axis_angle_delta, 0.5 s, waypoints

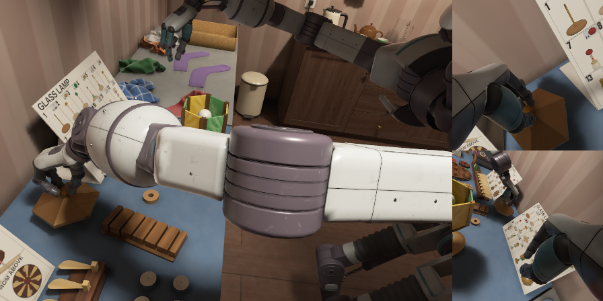R 802 -438 1069, 7 7 -100, 66 75 10, 3, tips 21 41 153, 24 75 155, 9 54 93. L 986 51 867, 3 0 -100, -100 -1 -3, 13, tips 22 -42 153, 33 -75 154, 9 -77 154. Base. Camera 618 588 1481, -4 -79 -61, -99 -6 14

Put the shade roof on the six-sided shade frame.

right position: -0.1 0.0 0.0; gripper: 0.4; thumb: 0.0 0.0 0.0; index: 0.0 0.0 0.0; middle: 0.0 0.0 0.0
left position: -6.4 -3.4 18.8; rotation: 0.19 0.52 -0.83 0.8; gripper: 0.0; thumb: 0.1 -0.8 -0.2; index: -0.1 0.4 -0.1; middle: 0.0 0.4 -0.2
base: 0.0 0.0 0.0
